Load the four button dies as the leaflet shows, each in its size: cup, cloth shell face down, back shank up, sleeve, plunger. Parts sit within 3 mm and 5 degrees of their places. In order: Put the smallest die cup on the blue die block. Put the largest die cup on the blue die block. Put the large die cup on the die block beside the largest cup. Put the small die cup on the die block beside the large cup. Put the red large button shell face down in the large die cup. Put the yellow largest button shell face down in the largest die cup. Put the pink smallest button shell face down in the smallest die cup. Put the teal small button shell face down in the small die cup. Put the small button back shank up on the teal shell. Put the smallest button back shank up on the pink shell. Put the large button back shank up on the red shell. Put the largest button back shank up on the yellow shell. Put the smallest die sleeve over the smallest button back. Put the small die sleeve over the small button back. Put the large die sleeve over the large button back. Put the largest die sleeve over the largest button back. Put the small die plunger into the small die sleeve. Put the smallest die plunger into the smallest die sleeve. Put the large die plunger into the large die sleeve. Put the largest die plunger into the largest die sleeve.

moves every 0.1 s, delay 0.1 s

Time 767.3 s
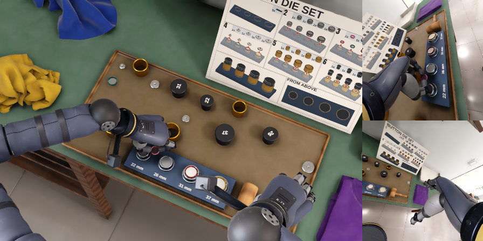C566 R541730312500600500566500575096t515488623i521606624m504606625r487607622l472604602e582700238 L484816373501600500400501495008t518470607i518439609m506455564r490458557l478458552e388758345

L486504501500499501500
L494503500
hold
hold
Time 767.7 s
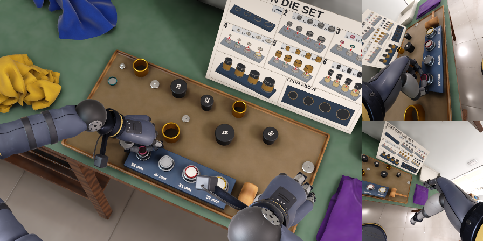C566 R541730312500600500566500575096t515488623i521606624m504606625r487607622l472604602e582700238 L478818373500600500400500494008t518470607i518439609m506455564r490458557l478458552e383753341

hold
L501501500
L502503500
L501505500
L500505500
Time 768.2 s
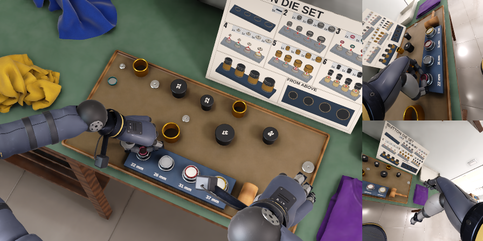C566 R541730312500600500566500575096t515488623i521606624m504606625r487607622l472604602e582700238 L478819373500600500400500494008t518470607i518439609m506455564r490458557l478458552e384754341

hold
hold
L500500500t500498498i501505498
L500499500t500499499i500502499
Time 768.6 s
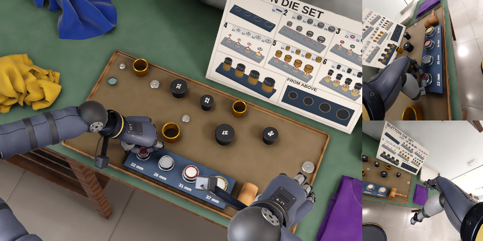C566 R541730312500600500566500575096t515488623i521606624m504606625r487607622l472604602e581700238 L478819373500600500400500494008t518470607i518439609m506455564r490458557l478458552e384754341

L500498500t500501500i500499500
L500497501t500503500i500498500
L497496507t500504500i500496500
L494496515t499509500i499489500m500501504r500501502l500501501
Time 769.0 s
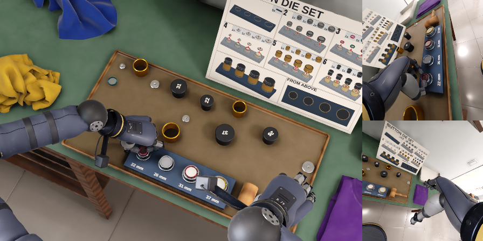C566 R541730312500600500566500575096t515488623i521606624m504606625r487607622l472604602e582700238 L478819374500600500400500494011t518472607i518437609m506455564r490458557l478458552e384754341

L488496529t499507500i499490499m500501507r500501504l501503503
L482497541t499504499i499494499m500501507l501502504
L479499548m500500505l500501502
L478500550m500500503r500500502l500500502
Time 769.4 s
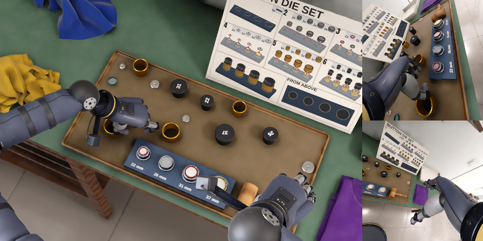C566 R541730312500600500566500575096t515488623i521606624m504606625r487607622l472604602e582700238 L472817388500600500400500494022t517479607i517428608m506456571r490459561l479461555e385755342

L478500551r500500502l500500502
L478501551m500500501
L478503550r500500502l500500502e526512517
L478506549r500500502
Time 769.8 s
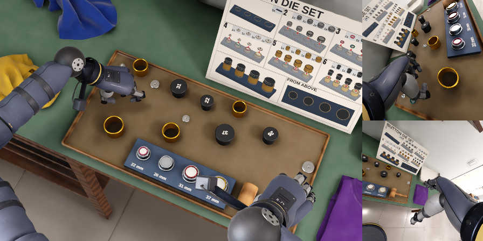C566 R541730312500600500566500575096t515488623i521606624m504606625r487607622l472604602e582700238 L463818410500600500400500494022t517479606i517428608m506456574r490459563l479461557e392761347

L481510544l500500502
L485515535r500501502
L491514521
L496512509
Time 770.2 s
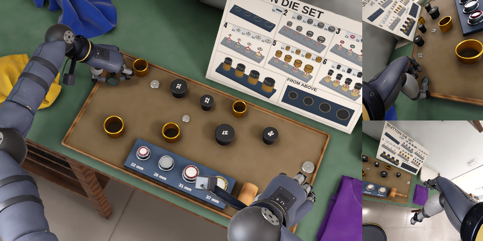C566 R541730312500600500566500575096t515488623i521606624m504606625r487607622l472604602e582700238 L456822427500600499400500494022t517479606i517428608m506456574r490460566l478461559e407767354

hold
L500502500
hold
L500500500500500500500
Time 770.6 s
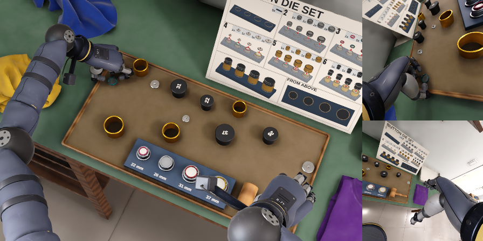C566 R541730312500600500566500575096t515488623i521606624m504606625r487607622l472604602e582700238 L455825428500600500400500494022t517479606i517428608m506456574r490460566l478461560e410768355

hold
hold
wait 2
L500505500
L500508500
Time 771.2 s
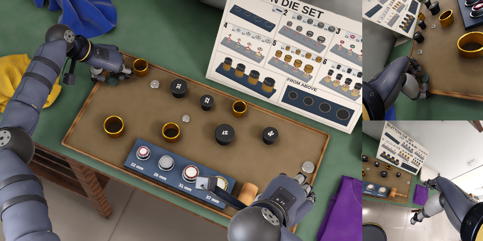C566 R541730312500600500566500575096t515488623i521606624m504606625r487607622l472604602e582700238 L455825428500600500400500494022t517479606i517428608m506456574r490460566l478461560e411768355

L500506500
L500502500
hold
hold
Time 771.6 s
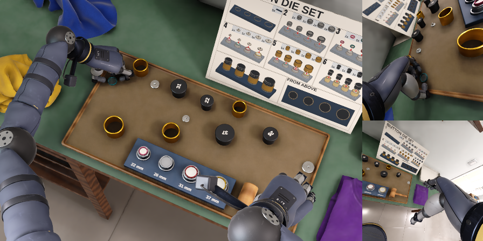C566 R541730312500600500566500575096t515488623i521606624m504606625r487607622l472604602e582700238 L455827428500600500400500494022t517479606i517428608m506456574r490460566l478461560e411769355

Lt500495500i500505500
hold
Li500505500
Lt501498500i501505500
Lt501498500i501505500
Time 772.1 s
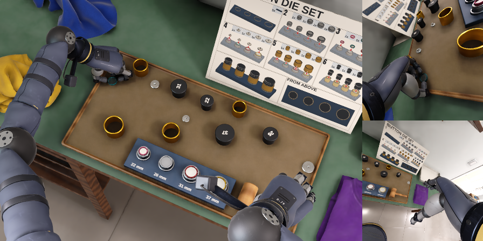C566 R541730312500600500566500575096t515488623i521606624m504606625r487607622l472604602e582700238 L455827428500600500400500494015t517475606i517433608m506456574r490460566l478461560e411769355

Lt501498500i501505500
Lt500497500i500505500
Lt500500499i500501499
Lt500498498i501503498m500500498r500499498l501500499
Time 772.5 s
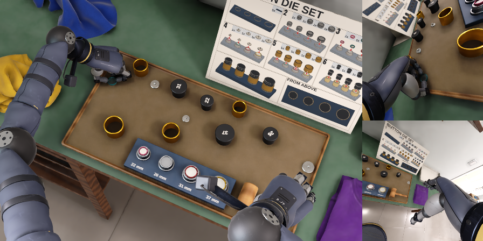C566 R541730312500600500566500575096t515488623i521606624m504606625r487607622l472604602e582700238 L455827428500600500400500494012t518473607i518437608m506456574r490460566l478461560e411769355

Lt500497498i501503498m500500497r500500497l501500497
L500498499t500496499i500504498m500500497
L501494499m500500497r500500497l501500497
L504489495500498500500m500500497r500500497
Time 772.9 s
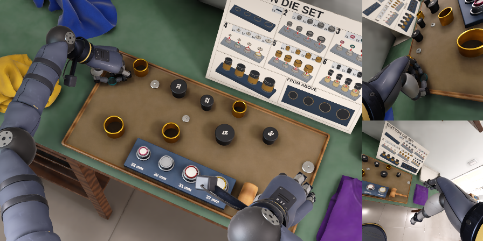C566 R541730312500600500566500575096t515488623i521606624m504606625r487607622l472604602e582700238 L455827428500600500400500494011t518472607i518437608m506456571r491460563l479461557e411768355

L508483487500495500500i501505498m500500497l500500498
L513482477500491500500m500500497r500500497l500500498
L519484468500487500500
L524487461500484500500m500500497l500499498
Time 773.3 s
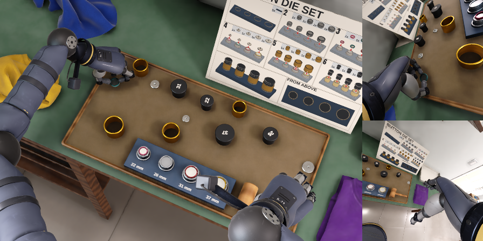C566 R541730312500600500566500575096t515488623i521606624m504606625r487607622l472604602e582700238 L459820421499600500401499484011t518472607i518436608m507456567r491460560l479461554e397764350

L527490457500482500500m500499498r499499499
L528493455500481499500
L528495453500481499500
L529497453499482499500r500499499l500499499
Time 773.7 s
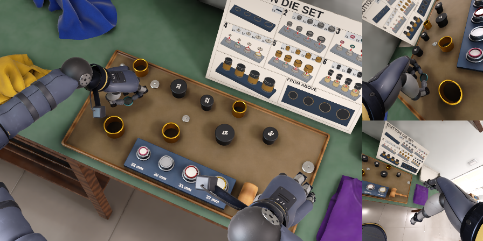C566 R541730312500600500566500575096t515488623i521606624m504606625r487607622l472604602e582700238 L470816403499600501409499458011t518472607i518436608m507455565r490459558l479460553e387756343

L529499454499482499500
L528500455499481500500
L528500455499481500500
L527500457500482499500
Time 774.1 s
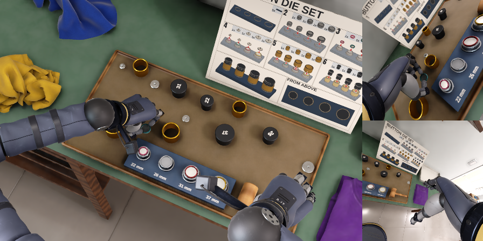C566 R541730312500600500566500575096t515488623i521606624m504606625r487607622l472604602e582700238 L480816385499600500422499438011t518472607i518436608m507455565r490459558l478459552e387756343

L524501463500484499500e519515512
L518503471500487500500
L512504482500493500500
L506504490500497500500
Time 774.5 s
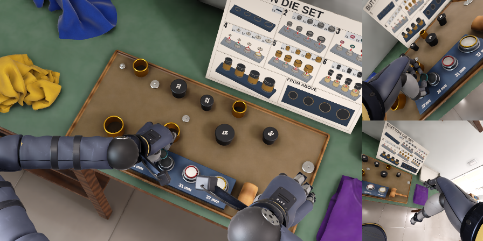C566 R541730312500600500566500575096t515488623i521606624m504606625r487607622l472604602e582700238 L490816369500600500438500421011t518472607i518436608m507455565r490459558l478459552e394763348

L502502496
hold
hold
L500502500
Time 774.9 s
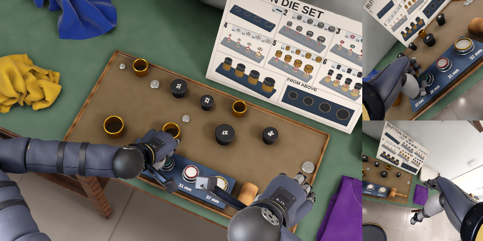C566 R541730312500600500566500575096t515488623i521606624m504606625r487607622l472604602e582700238 L492818366500600500440501420011t518472607i518436608m507455565r490459558l478459552e396765348

L500504500
L500505500
L500504500
L500502500
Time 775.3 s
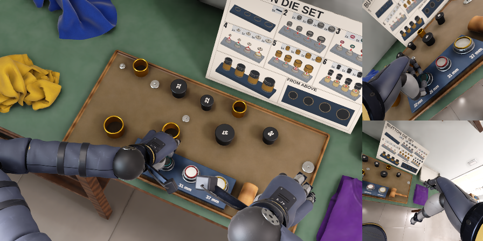C566 R541730312500600500566500575096t515488623i521606624m504606625r487607622l472604602e582700238 L492819366500600500440500420011t518472607i518436608m507455565r490459558l478459552e396765348

L500501500
hold
hold
L500500500t499499499i500503499
L500499500t499500500i500501500
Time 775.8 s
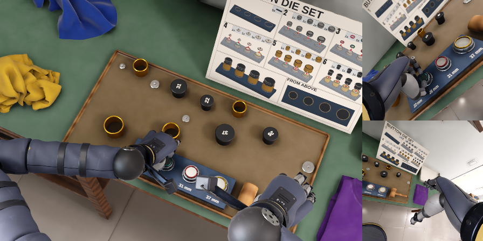C566 R541730312500600500566500575096t515488623i521606624m504606625r487607622l472604602e582700238 L492819366500600500440500420011t518472607i518436608m507455565r490459558l478459552e396765348

L500498500t500502500i500498500
L501497501t500503500i500497500
L503495507500499501500t500505500i499494500m500500501r500500501l500500501
L506493515500497501500i499494500m500501505r500500503l500500503
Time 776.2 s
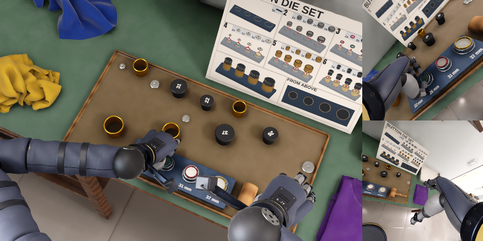C566 R541730312500600500566500575096t515488623i521606624m504606625r487607622l472604602e582700238 L492819366500600500440500420015t517474607i518434608m507455565r490459558l478459552e396765348

L509494525500491500500m500501507r500501504l500501503
L512496533500484500500t500500499m500501507l500500503
L514498536500481500500r500500502l501502503
L514498536500481500500m500500503r500500502l501502503
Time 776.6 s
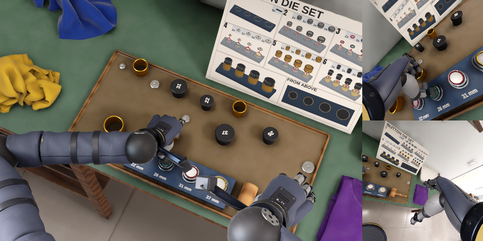C566 R541730312500600500566500575096t515488623i521606624m504606625r487607622l472604602e582700238 L497816380500600500458500409019t517477606i517429608m506457573r490459562l478460556e406770353

L514500536500480500500r500500502l501501503e532509511
L513503536501480500500r500500502l500500502
L512510532501481500500r500500502
L509517525501483500500r500500502l500500501
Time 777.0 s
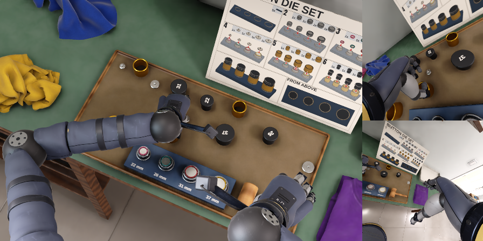C566 R541730312500600500566500575096t515488623i521606624m504606625r487607622l472604602e581700238 L503818395500600499486499401019t517477606i517429608m506457574r490459565l479461559e419774356

L506517515501488500500
L502514505501494501500
L500507500
hold
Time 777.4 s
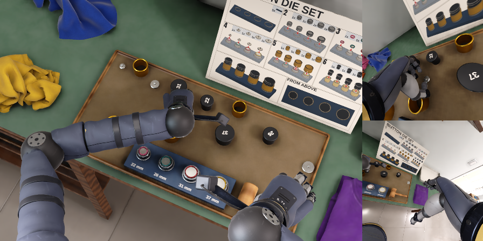C566 R541730312500600500566500575096t515488623i521606624m504606625r487607622l472604602e581700238 L505824399499600500498500400019t517477606i517429608m506457574r490459566l479461560e425778356

L500500500
hold
L500501500t500496500i501505499
L500504500t500495500
L500506500i501505500
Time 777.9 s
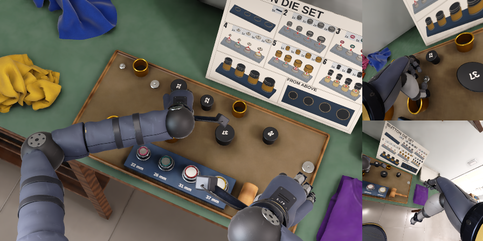C566 R541730312500600500566500575096t515488623i521606624m504606625r487607622l472604602e581700238 L505824399499600500497500400018t517476606i517430608m506457574r490459566l479461560e425778356

L500505500i500505500
Lt500499500
Lt500498500i500505500
Lt500497500i500505500
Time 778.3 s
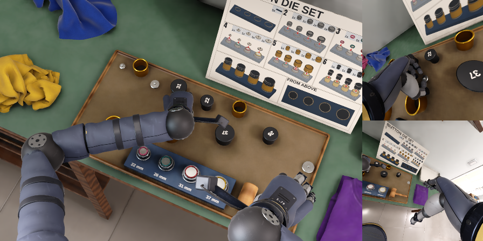C566 R541730312500600500566500575096t515488623i521606624m504606625r487607622l472604602e582700238 L505826399499600500497500400010t517472606i518437608m507457574r490459566l479461560e425778356

Lt500496500i500505500
Lt500496500i500505500
Lt500497500i500505500
Lt500497500i500505500
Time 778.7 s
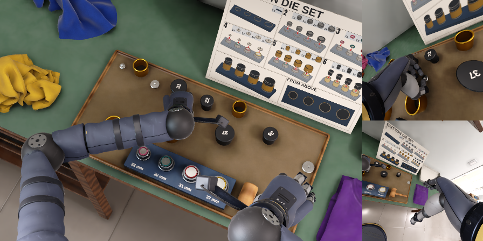C566 R541730312500600500566500575096t515488623i521606624m504606625r487607622l472604602e582700238 L505826399499600500497500400003t517468606i518442608m507457574r490459566l479461560e425778356

Lt500497500i500505500
Lt500497500i500504500
Lt500496500
Lt500501499i500501499
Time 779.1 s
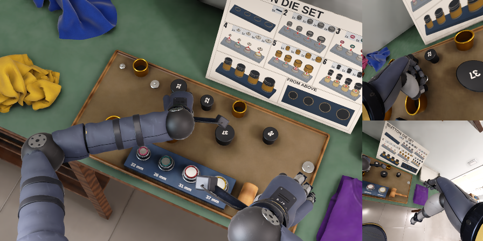C566 R541730312500600500566500575096t515488623i521606624m504606625r487607622l472604602e582700238 L505826399499600500497500400000t517464607i519448608m507457574r490459566l479461560e425778356

Lt501498498i501503498m500500499r500500499l500500499
L500496500t501497497i501504497m500500497r500500497l501500497
L499490499
L498481495500501499500m500500497r500500497l501500497
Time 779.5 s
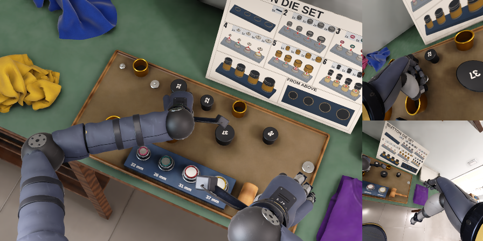C566 R541730312500600500566500575096t515488623i521606624m504606625r487607622l472604602e581700238 L505825399499600500497500400000t518464606i519448608m507457572r490459564l479461558e425778356

L496474488500503499500m500500497r500500497l500500498
L490474475500505500500m500500497l500500498e483487500
L486479462500506500500i501504498m500500497r500500497l500500498e477487498
L482488454500507500500
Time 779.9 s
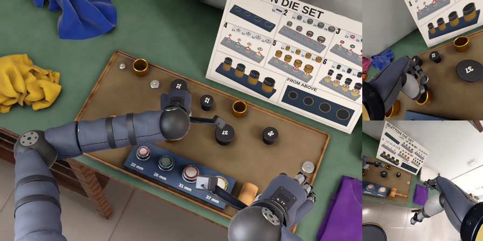C566 R541730312500600500566500575096t515488623i521606624m504606625r487607622l472604602e582700238 L502815391500600501492501400000t518465606i519448608m507456569r490460561l479461555e417773356

L481497451499507501500m500500497r500499498l500499498
L483502454499506501500
L485504461499505500500
L490506474499504500500m500499499r499499499l500499499
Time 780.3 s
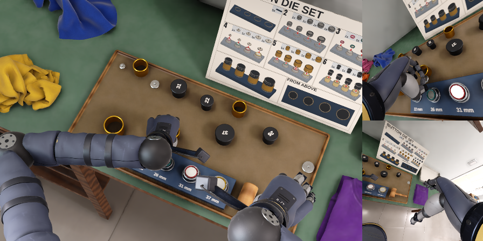C566 R541730312500600500566500575096t515488623i521606624m504606625r487607622l472604602e581700238 L495813374500600501483501401000t518465606i520448608m507456566r490459558l479460553e410772354

L495506485
L499504494
L500502499
hold
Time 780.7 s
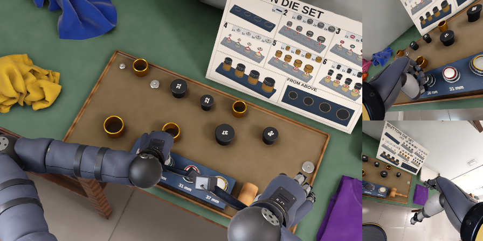C566 R541730312500600500566500575096t515488623i521606624m504606625r487607622l472604602e581700238 L492815366500600500480500402000t518465606i520448608m507455565r490458558l478459552e406772352

hold
L500502499
L500504499
L500506500
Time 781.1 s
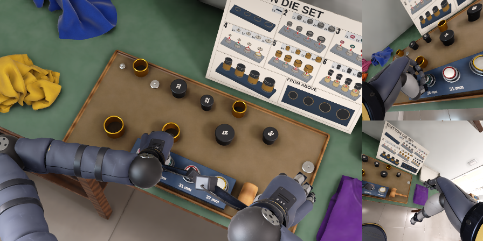C566 R541730312500600500566500575096t515488623i521606624m504606625r487607622l472604602e581700238 L492816366500600500480500402000t518465606i520448608m507455565r490458558l478459552e406772352

L500506500
L500504500
hold
hold
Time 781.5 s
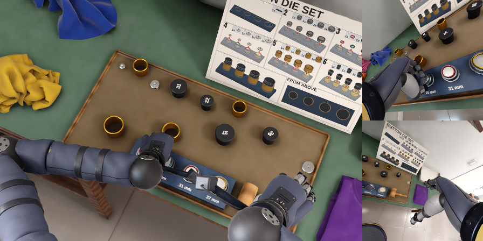C566 R541730312500600500566500575096t515488623i521606624m504606625r487607622l472604602e581700238 L492818366500600500480500402000t518465606i520449608m507455565r490458558l478459552e406772352

L500499500t500497499i500503498
Lt500499500i500501500
L500498500t500501500i500499500
L499496501t500503500i500498500
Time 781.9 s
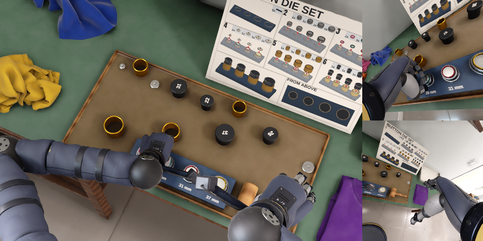C566 R541730312500600500566500575096t515488623i521606624m504606625r487607622l472604602e581700238 L492818366500600500480500402000t518465606i520449608m507455565r490458558l478459552e406772352

L497495505t500504500i500496500
L494495512500501500500t500506501i499490500m500501504r500500502l500500502
L489496527500503500500t500502500m500500506r500500504
L483498540500506500500i499494500m500501507r500501503l501502505
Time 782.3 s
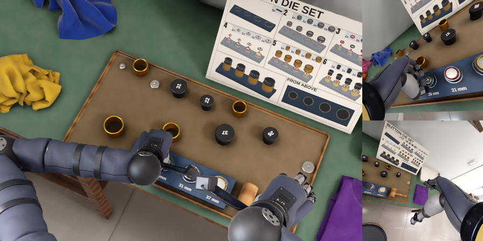C566 R541730312500600500566500575096t515488623i521606624m504606625r487607622l472604602e581700238 L490816369500600500479500402004t518469606i519444608m507456566r490458558l478459553e404771352

L479500546500508500500i499498500m500500505r500500502
L479500548500509499500t500499500r500500502l500500503
L479499549500509499500m499500502r500500502l500500502
L479500550500508500500r500500502l500500502
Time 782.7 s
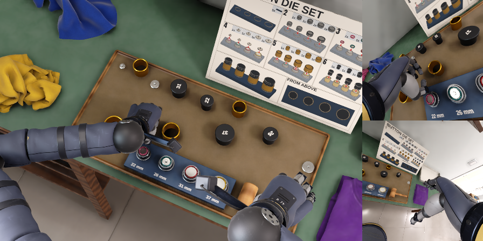C566 R541730312500600500566500575096t515488623i521606624m504606625r487607622l472604602e581700238 L482816390500600499467499405007t518469606i518438608m507456573r490459562l478460557e394763348

L478500550501508500500m500500501r500500502
L478500550501509499500r500500502e500494501
L478501550501509499500
L479502550501508500500r500501501
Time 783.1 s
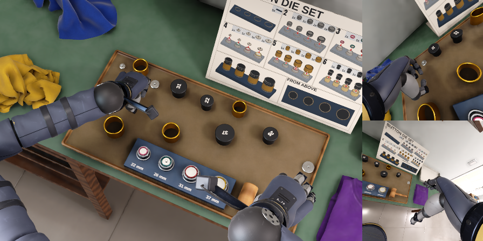C566 R541730312500600500566500575096t515488623i521606624m504606625r487607622l472604602e581700238 L474816409500600499457499410006t518468606i518438608m506457574r490459564l478461559e393761348

L480505549500508500500
L480508547500509500500r500501501
L482512541501508500500
L486515532501506500500
